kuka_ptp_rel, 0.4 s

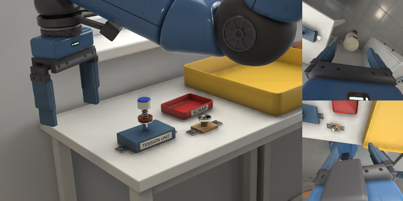R joints 3 3 111 0 -114 -3, 438 -237 184, 0 0 -100, 0 -100 0, 94. L joints 0 18 91 0 -109 0, 538 219 180, 0 0 -100, 0 100 0, 94. Torso joints 786. Base. Camera 0 780 472, 52 -78 -35, -84 -54 -5

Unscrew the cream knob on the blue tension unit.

R: PTP_REL {A1 0.91, A2 7.71, A3 -13.22, A4 -0.07, A5 5.64, A6 -0.94}
R: GRIP(54.0)
L: PTP_REL {A1 -7.01, A2 1.25, A3 -3.05, A4 0.04, A5 1.91, A6 -2.35}
L: GRIP(54.0)
SET_base({forward -0.3, left 0.1, turn_left 0.02})
